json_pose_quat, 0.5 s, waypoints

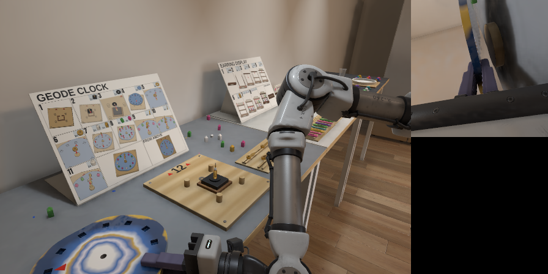R 518 605 53, 79 60 -11, -9 -7 -99, 10. Base. Camera 203 750 426, 71 -59 -38, -63 -77 1
{"arm": {"position": [0.518, 0.605, 0.053], "rotation": [0.597, -0.668, 0.334, -0.294], "gripper": 0.010}, "base": [0.000, 0.000, 0.000]}

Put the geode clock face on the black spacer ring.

{"arm": {"position": [0.518, 0.604, 0.079], "rotation": [0.602, -0.663, 0.332, -0.297], "gripper": 0.000}}
